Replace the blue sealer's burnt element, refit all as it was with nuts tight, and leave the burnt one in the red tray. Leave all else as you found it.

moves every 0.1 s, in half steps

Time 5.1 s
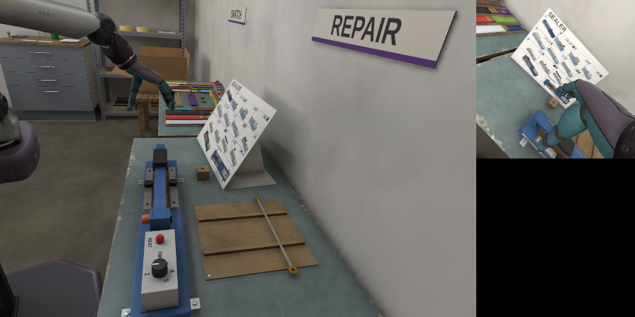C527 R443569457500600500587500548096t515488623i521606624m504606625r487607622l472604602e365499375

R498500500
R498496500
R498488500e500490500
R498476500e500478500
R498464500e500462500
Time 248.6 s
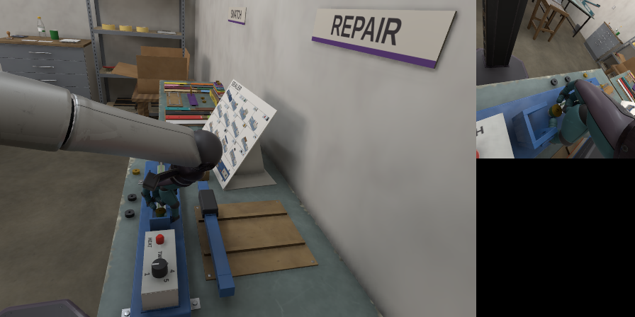C527 R467612383500600500421500561020t517523607i517571608m506543573r491540563l479539557e429525318

R494412511500494500500m500500501
R486404524500484500500r499500502l500501501
R469424554500454500500
R454454582500420500500
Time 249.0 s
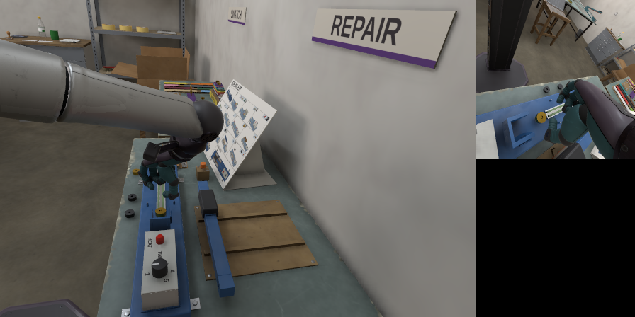C527 R465597386500600500415500553019t517523607i517571608m506543574r490540566l479539559e430517319

R442480608500396500500e573490613
R437494617500386500500e572498629
R432498621500384500500e568498645
R430500620500384500500
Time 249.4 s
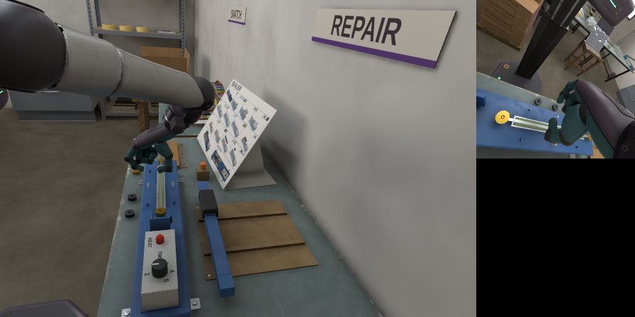C527 R456595405500600501400500494019t517523607i517571608m506543574r490540566l479539559e441515338

R432504619498384500500
R432512619498384500500
R435522617498384500500e522490676
R435530615500384500500e506486677
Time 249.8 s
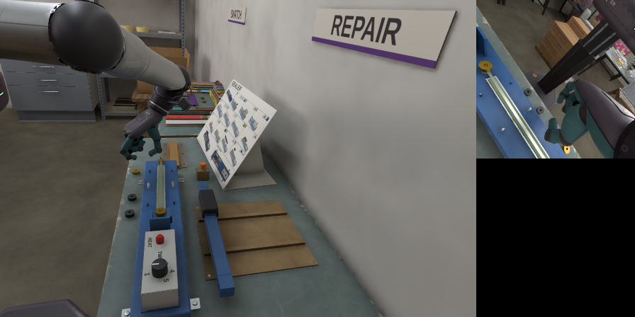C527 R445597425500600500426500432019t517523607i517571608m506543574r490540566l479539559e448514366

R437534613500384500500
R437536611500384500500
R440536610500386500500
R443540600500390500500
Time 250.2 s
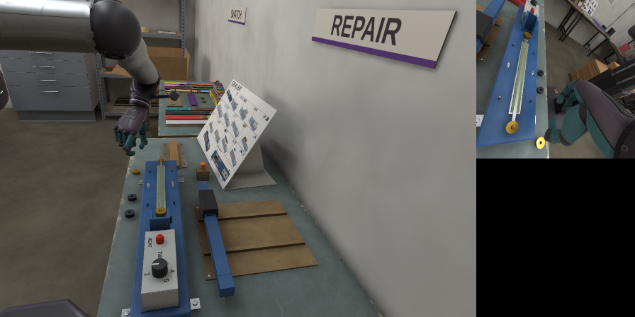C527 R434603444500600500485500401019t517523607i517571608m506543574r490540566l479539559e446513395

R455548576500418500500
R470556548502450500500
R486566522
R495568507e489546518
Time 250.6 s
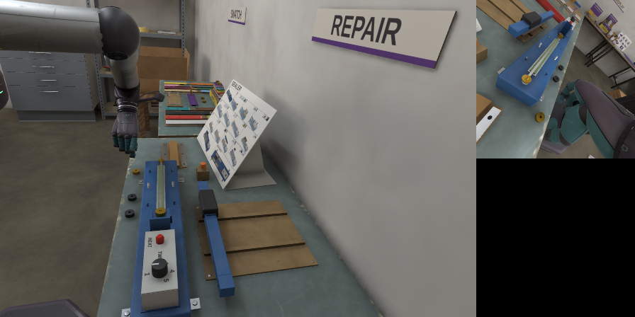C527 R428612455500600500522500403019t517523607i517571608m506543574r490540566l479539559e440517409

R498550502e492538511
R498526498
hold
hold
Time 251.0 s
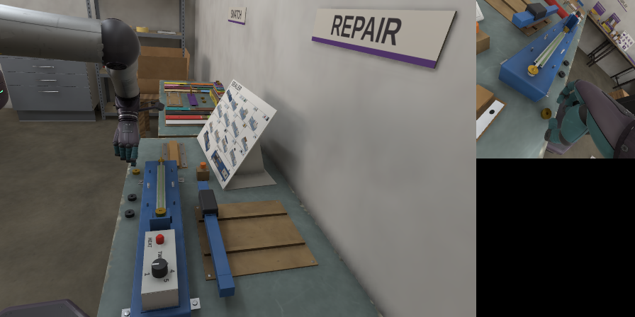C527 R428619455500600500523500403019t517523607i517571608m506543574r490540566l479539559e440522410

hold
hold
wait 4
R499520496
R499542496
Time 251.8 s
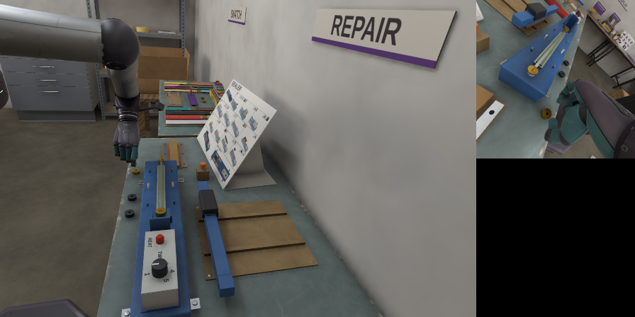C527 R428619455500600500523501403019t517523607i517571608m506543574r490540566l479539559e440522410

R499556496
R499552496
R498534498
hold
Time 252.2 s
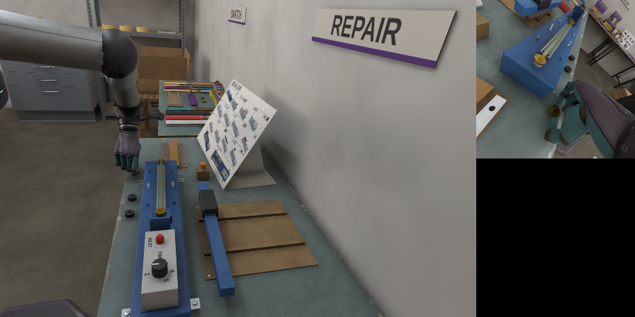C527 R428628455500600500522500403019t517523607i517571608m506543574r490540566l479539559e438527411

hold
hold
Rt501505500i501495500
hold
Rt500504500i500495500
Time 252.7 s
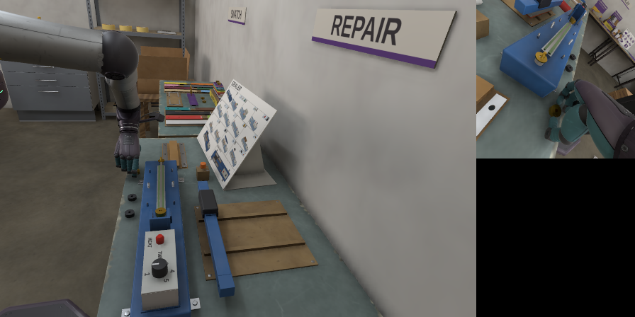C527 R428629455500600500522500403014t517526607i518567608m506543574r490540566l479539559e438527411

Rt500502500i500495500
Ri500495500
Rt500502500i501495500
Rt500499499i500499499
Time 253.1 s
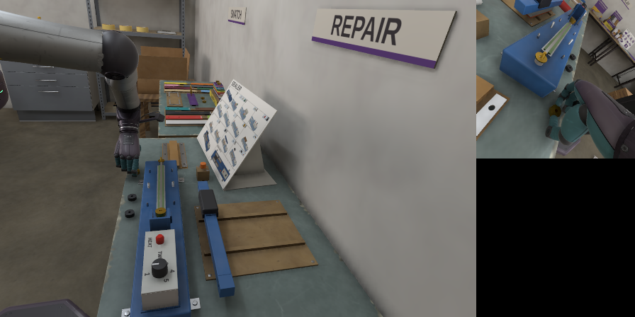C527 R428629455500600500522500403010t517528607i518563608m506543574r490540566l479539559e438527411

Rt500502498i500498498m500500499r500500499l500500499
Rt501505497i501496497m500500497r500500497l500500497
Rl501500497
Rt500506499i501494498m500500497r500500497
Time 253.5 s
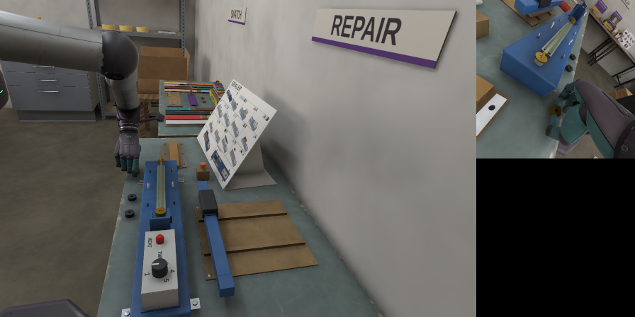C527 R428629455500600500522501403009t518529606i518563607m506543572r490540563l479539557e438527411

R498492498i501493498m500500497r500500497l501501498
R498486498m500500497l500500498
R498474498t500505498i501493497m500500497r500500497l500500498
R498466498m500500497r500501497l500500498
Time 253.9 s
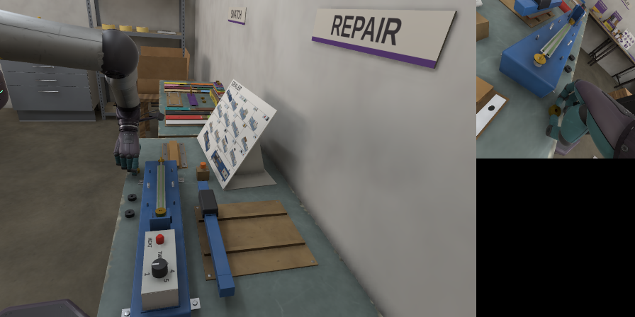C527 R428627455500600500523501403009t518529607i518563608m507543568r490540560l479539555e438526411

R500454498
R498450498m500500497r500501498l500501498
R498460498
R498478498498498500500m500501498r500501498
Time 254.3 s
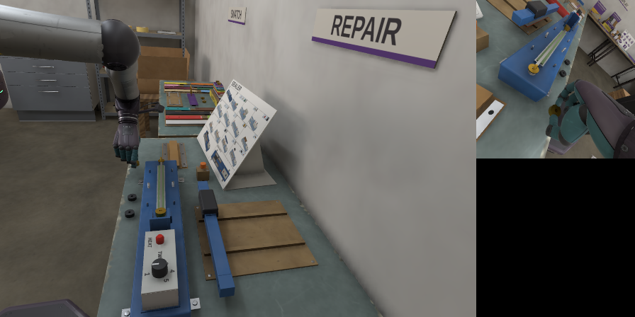C527 R428620455500600501523501403009t518529607i518563608m507543565r490541558l478540552e440522410

R498492498
Rm500501499r500501499l500501499
hold
hold
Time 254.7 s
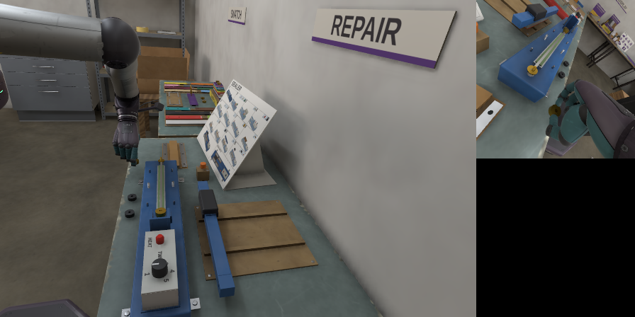C527 R428619455500600500523500403010t518529607i518563608m507545563r490542557l478541551e439521410

R498452498r500501499
R500410498502498500500e513448480
R511394496502478500500e514434474
R522416491500452500500
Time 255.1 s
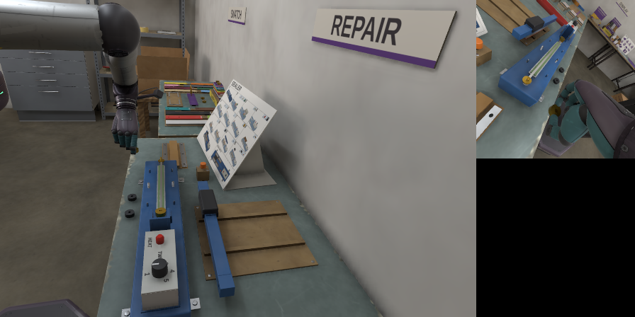C527 R429606455500600500529500404010t518529607i518563608m507545563r490543556l478541551e441514407

R530448491500418500500
R536472492500392500500
R540488490500376500500
R542494489500370498500e512436441
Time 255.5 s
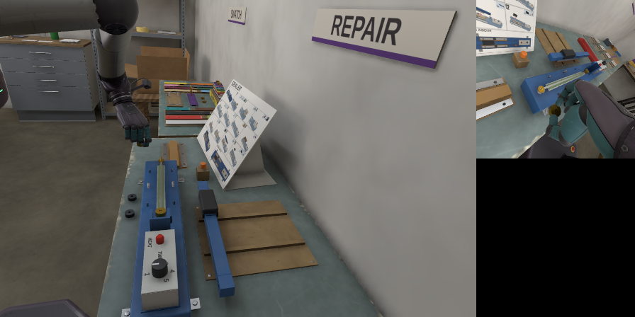C527 R435602454499600500579501438010t518529607i518563608m507545563r490543556l478541551e442503403

R545496487500368498500
R545498487500368500500
R544498489500368500500
R544498491500370500500e503442395
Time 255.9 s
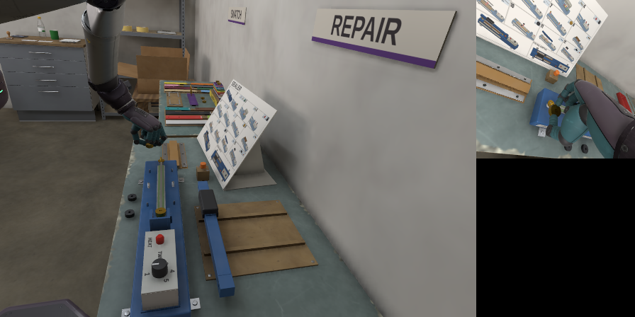C527 R443602452499600500600501510010t518529607i518563608m507545563r490543556l478541551e444492390

R540500490500370500500e499450391
R538502490500372500500
R534508491502394500500
R530516493502420500500
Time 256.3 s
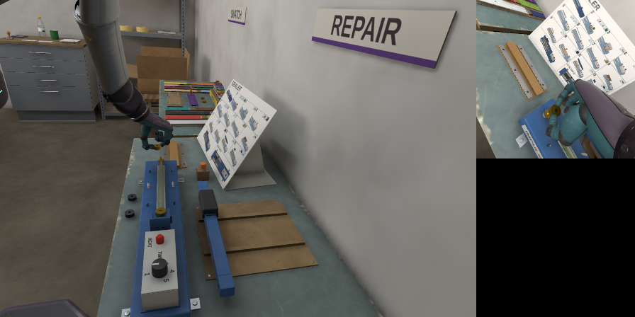C527 R450602451500600499570501571010t518529607i518563608m507545563r490543556l478541551e443484374

R519526495502454500500
R511534496
R502526498
R500516498
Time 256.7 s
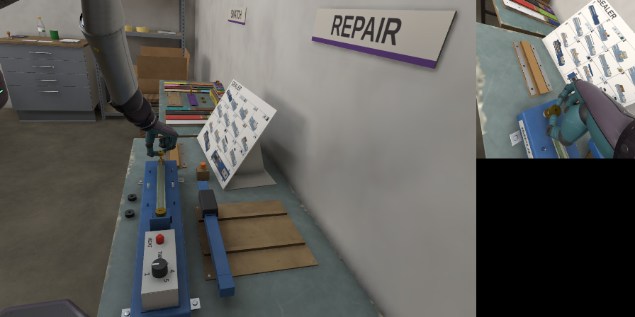C527 R452607451500600499559501581010t518529607i518563608m507545563r490543556l478541551e444487371

hold
hold
hold
R500502498
R500504498
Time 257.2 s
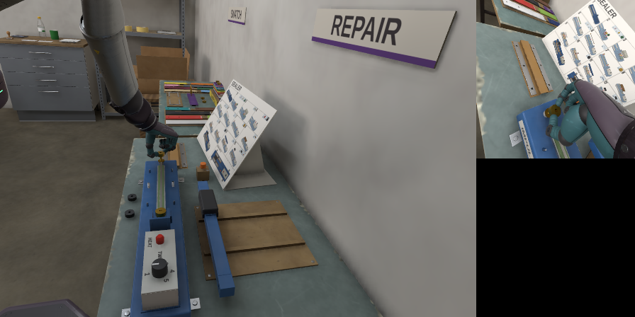C527 R452608451500600500560500580010t518529607i518563608m507545563r490543556l478541551e445488371

R500506498
R500504498502500500500
hold
hold
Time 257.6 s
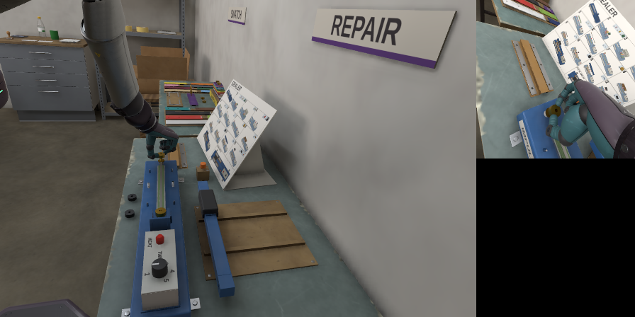C527 R452609451500600500560500580010t518529607i518563608m507545563r490543556l478541551e445489370

R500500500
R500500502
R498500502
R496500499
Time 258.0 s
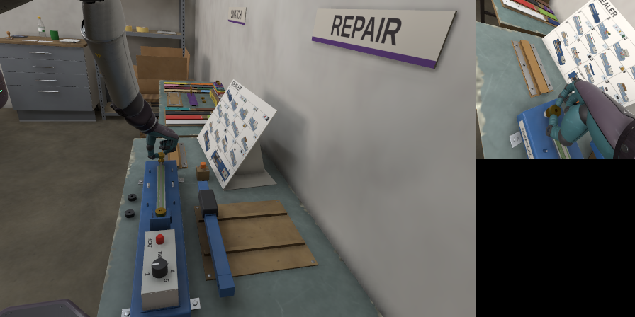C527 R452609451500600500560500580010t518529607i518563608m507545563r490543556l478541551e445490371

hold
R496500497
R499500496
hold
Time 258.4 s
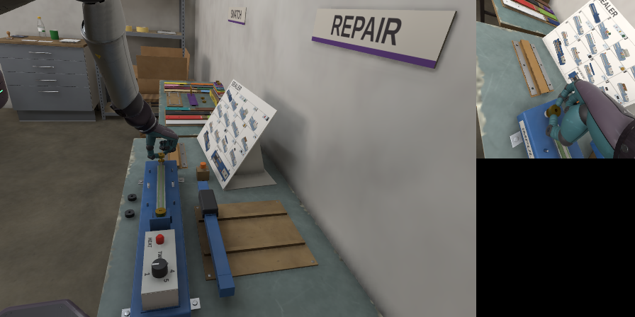C527 R452609451500600500560500580010t518529607i518563608m507545563r490543556l478541551e445490370

R501500496
R502500498
R500500500
R498500500
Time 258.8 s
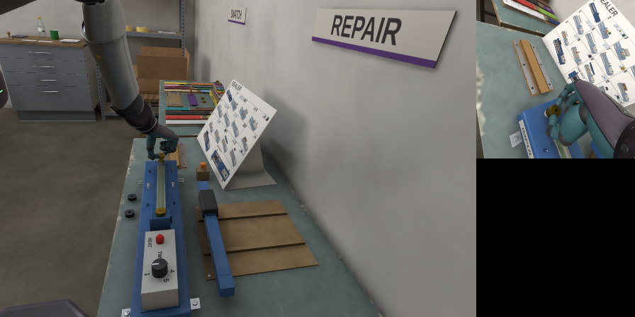C527 R452610451500600500560500580010t518529607i518563608m507545563r490543556l478541551e445490370

hold
hold
hold
R498502498
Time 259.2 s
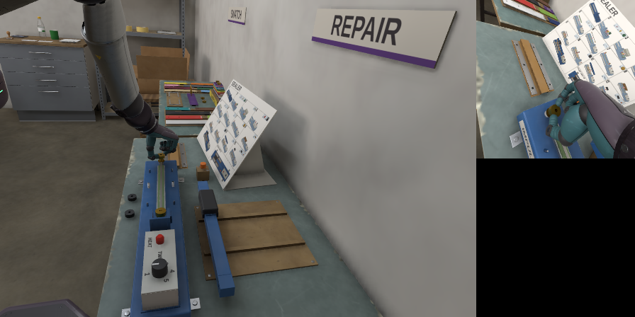C527 R452610451500600500560500580010t518529607i518563608m507545563r490543556l478541551e445490370

R498506498
R498506498
hold
hold
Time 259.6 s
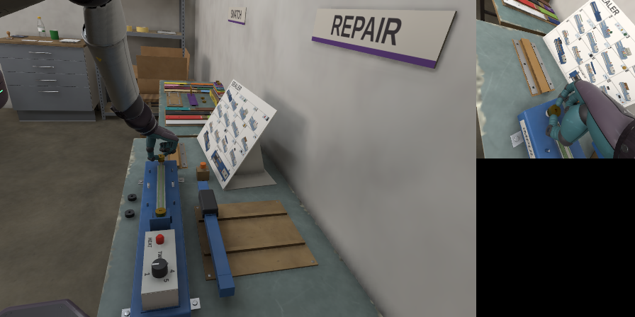C527 R452611451500600500560500580010t518529607i518563608m507545563r490543556l478541551e446491370

hold
R498500498500508500500
R498500500500542500500e504520511
R496500499500584500500
R496500497500614500500e510550550
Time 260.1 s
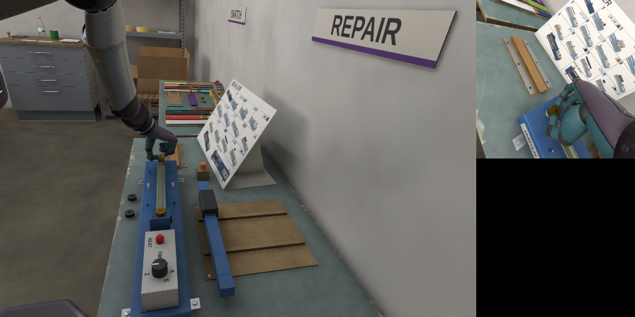C527 R452611451500600500574500567010t518529607i518563608m507545563r490543556l478541551e446494372

R496500497500628500500
R496500497498630500500e503562582
R494500499498632500500
R494500499498632500500e495570578
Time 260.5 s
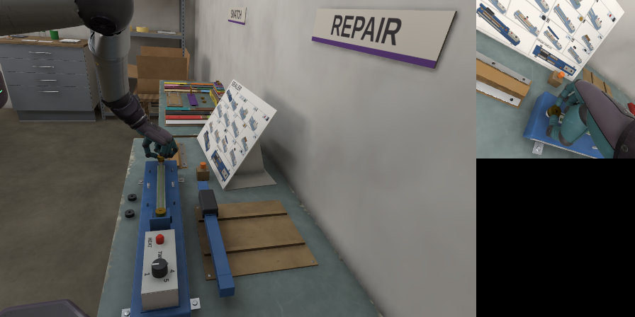C527 R451611451500600501600500501010t517529607i518563608m507545563r490543556l478541551e447503383

R494500499498632500500
R496500499498632500500
R496500499498632500500e487566557
R496500501500632500500
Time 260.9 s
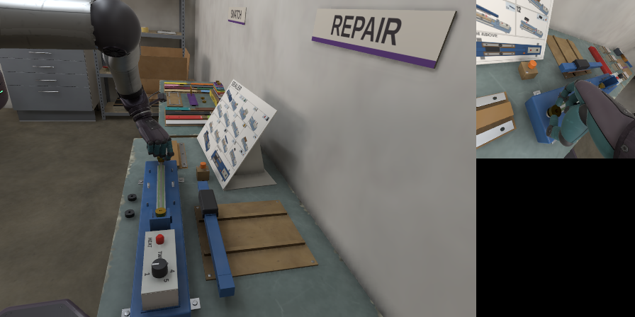C527 R451611451500600500573500432010t517529607i518563608m507545563r490543556l478541551e446514394

R496500501500626500500
R496500501500590500500
hold
hold
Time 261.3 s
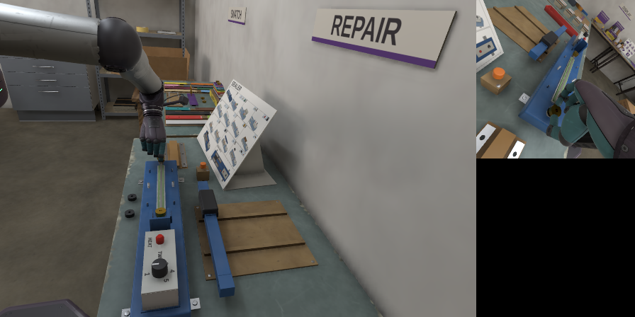C527 R451611451500600500525500403010t517529607i518563608m507545563r490543556l478541551e444521399

hold
R498500500500502500500
hold
hold
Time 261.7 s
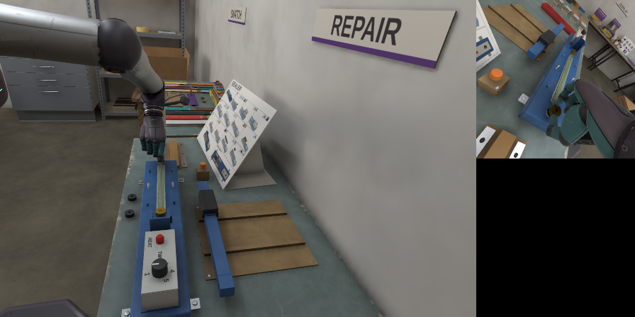C527 R451611451500600500523499403010t517530607i518563608m507545563r490543556l478541551e444521399

hold
Rt500502499i501496498
Rt500499500i500499500
Rt500498500i500502500
Rt499495501i499504500
Rt499495500i499504500
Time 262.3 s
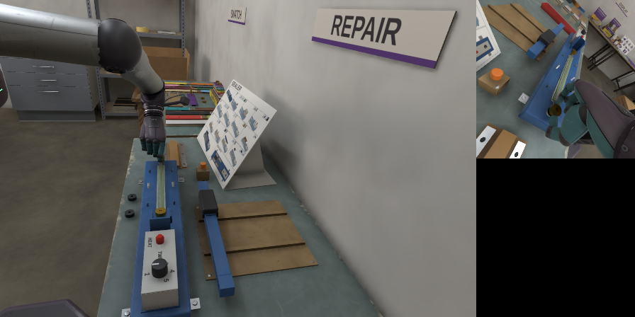C527 R450611451500600500523500403014t517526607i517567608m507545563r490543556l478541551e444521399

Rt500497500
Ri500502500m500499504r500498502l500499501
Rm500499507r500498506l501498505
R502498502m500499507r500500505l500499504
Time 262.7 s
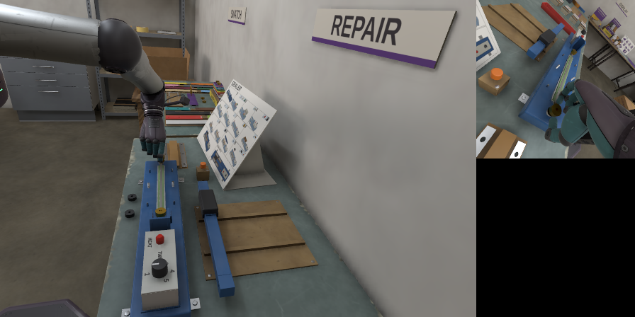C527 R450611451500600500523500403017t517524607i517569608m507543568r490541560l478540554e444521399

R508498515m500500506r500499503l500499503
R501500518m500500504r500500502l500500502
R484500512m500500503r500500502
R467500503i500498499r500500502l501500502
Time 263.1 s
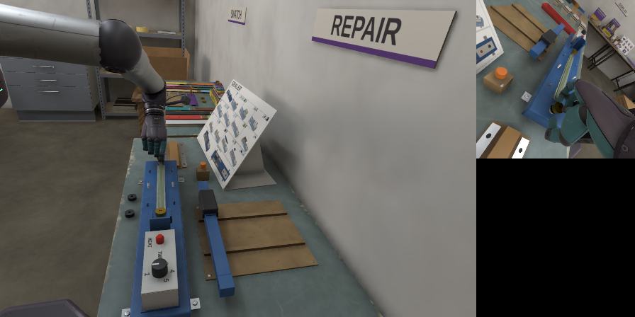C527 R450611453500600499523499403019t517524607i517573609m507543573r490541562l478540557e443522401

R457498501r500500502
R466498486i500495498r500500502l500500502
R487498457i501495498r500500502l500500502
R509500445
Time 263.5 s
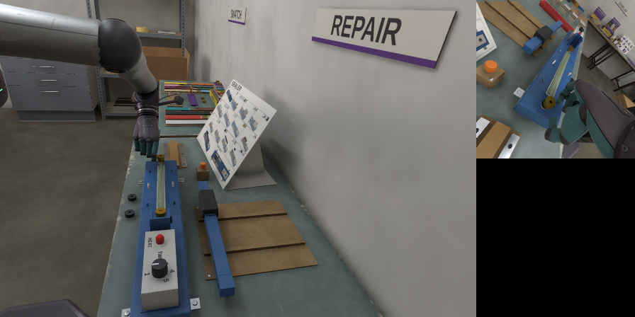C527 R446611450500600500523500403016t517524607i517568607m507543574r490541565l478539559e444521400

R522500463i500500501r500499501
R530498493i500501501
R537498510
R545498509
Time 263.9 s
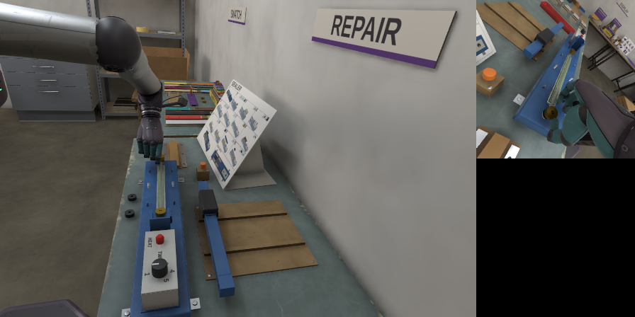C527 R449611448500600500523500403017t513524607i517569608m507543574r490540566l478539559e445520397

R549498498t505501499
R535498508
R512498536t503503498
R488498551t501502499
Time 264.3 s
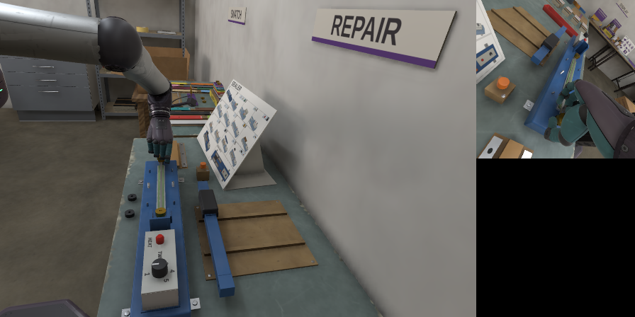C527 R456611452500600500523500403016t518525606i517569608m507543574r490540566l478539559e444520399

R472498534t499500500
R467498503
R460498483
R452500486
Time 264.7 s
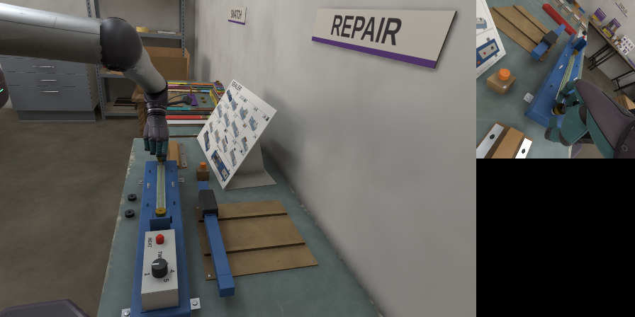C527 R451611453501600500523499403018t517525606i518572609m506543574r490540566l478539559e443521402

R448500498i499498499
R463498488i499496499
R487498457
R509498445i500497499
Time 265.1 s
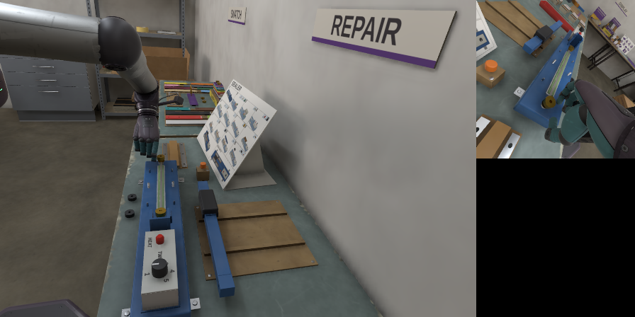C527 R446611450501600500523499403016t517524606i517569608m506543574r490540566l478539559e443520400

R524498461i500500499
R530500493i500501500
R537500510
R545500509
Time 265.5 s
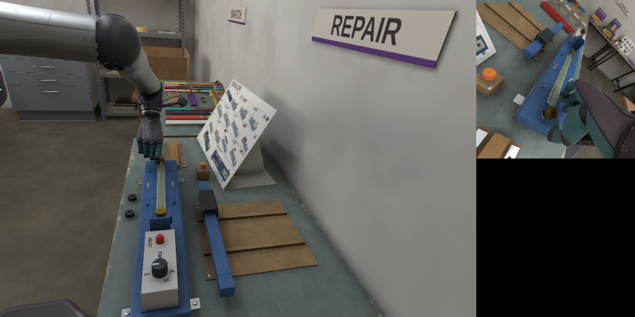C527 R450611449500600500524500403017t513524607i517569608m507543574r490540566l478539559e444519397

R549500498t505501500
R535500508t505502499
R513498534t503503499e488518535
R488498551e483518542
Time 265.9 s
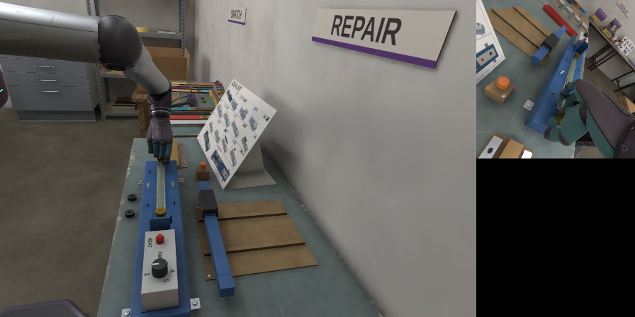C527 R456611452500600500523500403016t519525606i517569608m506543574r490540566l478539559e444520399

R473500532t499500500e490514527
R467498503
R462498486
R453498488
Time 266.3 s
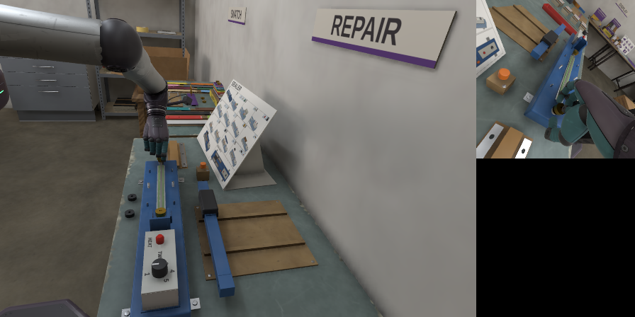C527 R451611453501600499523499403018t518525606i517572608m507543574r490540566l478539559e443521402

R448498498
R464500486i500496499
R487500457i500495499
R511500445
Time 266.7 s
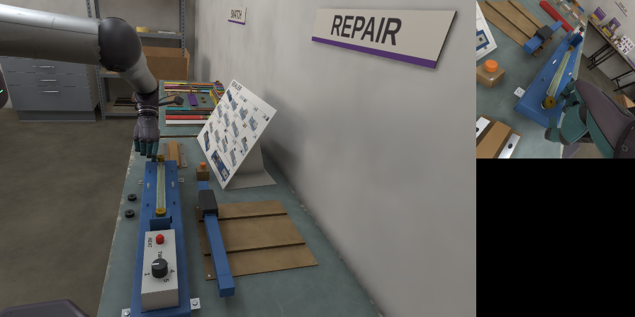C527 R446612450501600500523499403016t517525606i517568608m506543574r490540566l478539559e443521400

R522498463i500499500
R530498493i500501500
R537498510
R545498507
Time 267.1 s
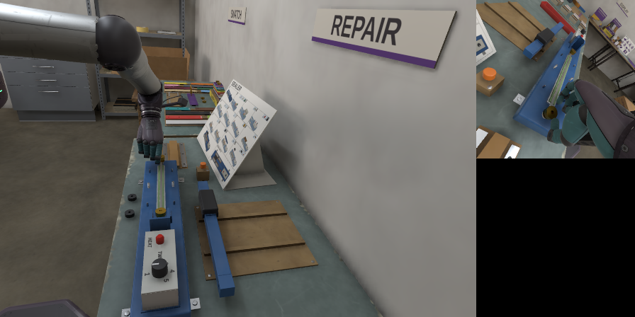C527 R450611449500600500524500403017t513524607i517569608m507543574r490540566l478539559e445520397

R549500498t505501500
R536500506t505502499
R513500534
R488498551502500500500
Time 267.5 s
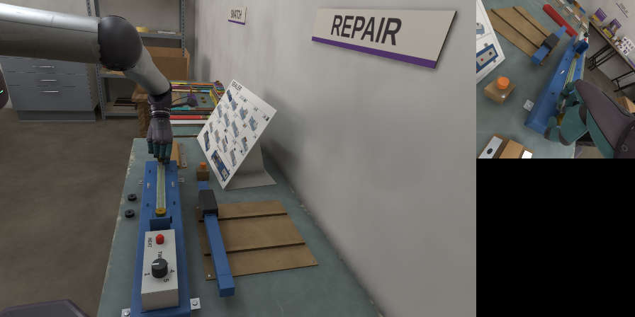C527 R456612452500600500523500403016t519525606i517569608m507543574r490540566l478539559e444520399

R472498534t499500500
R467498505
R460498485
R454500486t499500500e503508492
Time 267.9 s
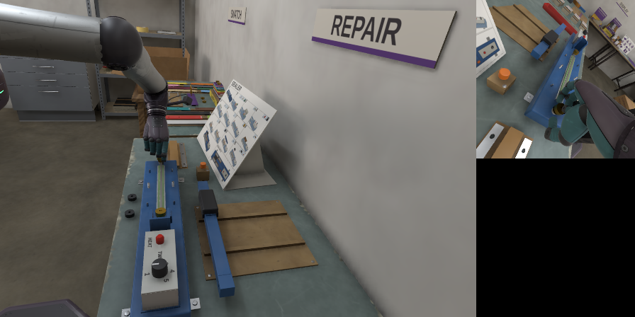C527 R452611454500600500523500403017t518525606i518571608m507543574r490540566l478539559e443520402

R448500498
R463500488i500496499
R487498457i500495499
R511498443
